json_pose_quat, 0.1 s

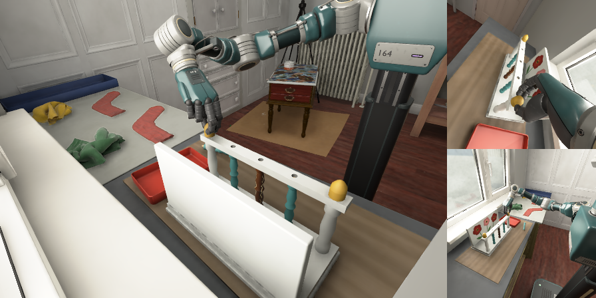R 606 -261 212, 1 1 -100, 28 96 1, 18, tips 15 32 123, 24 65 125, 6 64 125, -10 42 57, -22 41 51. Base. Camera 952 134 484, -59 -59 -55, -68 73 -5
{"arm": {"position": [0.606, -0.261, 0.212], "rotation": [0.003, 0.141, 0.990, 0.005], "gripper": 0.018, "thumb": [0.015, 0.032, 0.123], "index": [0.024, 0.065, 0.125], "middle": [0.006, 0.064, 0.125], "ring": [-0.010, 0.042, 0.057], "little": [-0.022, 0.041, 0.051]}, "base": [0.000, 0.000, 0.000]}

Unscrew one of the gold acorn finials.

{"arm": {"position": [0.607, -0.261, 0.212], "rotation": [0.006, -0.072, 0.997, 0.006], "gripper": 0.003, "thumb": [0.016, 0.042, 0.120], "index": [0.023, 0.058, 0.123], "middle": [0.006, 0.059, 0.123], "ring": [-0.010, 0.043, 0.056], "little": [-0.021, 0.041, 0.051]}}
